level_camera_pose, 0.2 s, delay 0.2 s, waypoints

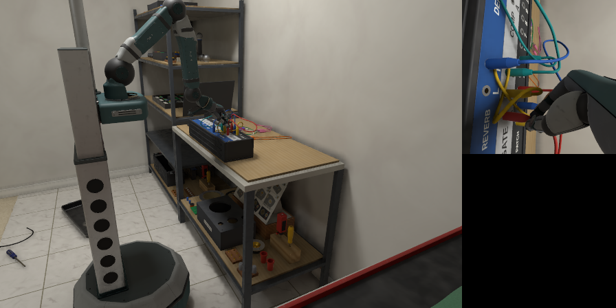R -17 393 1480, 60 78 -21, 40 -7 91, 0, tips 15 39 126, 16 55 127, 7 45 64. Base. Camera 1339, 0 35 94, 100 0 0
R496598620560578479540493591000t500500500i500500500m500500500 B500500500

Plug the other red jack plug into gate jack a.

R495600619558579479540495592000t500516495i502485495m500499503
